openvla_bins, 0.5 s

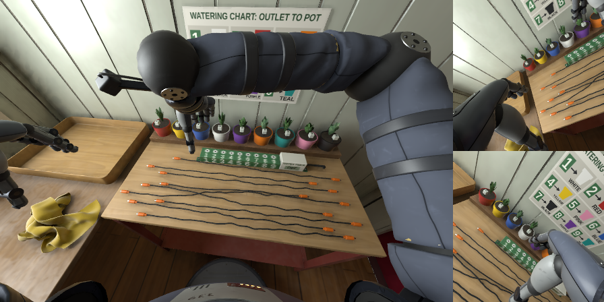R -83 -49 400, 0 67 74, 0 -74 67, 96, tips 15 -12 123, 21 106 124, 4 106 125, -13 107 122, -28 104 102. L -333 37 280, 0 67 74, 0 74 -67, 96, tips 15 12 123, 21 -106 124, 4 -106 125, -13 -107 122, -28 -104 102. Base. Head 0 48. Camera 592, 0 -67 -74

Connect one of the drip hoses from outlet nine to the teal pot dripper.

128 129 128 128 128 128 255 128 128 128 128 128 128 128 128 128 128 128 128 128 128 128 127 128 128 128 128 128 255 128 128 128 128 128 128 128 128 128 128 128 128 128 128 128 128 128 99 128 128
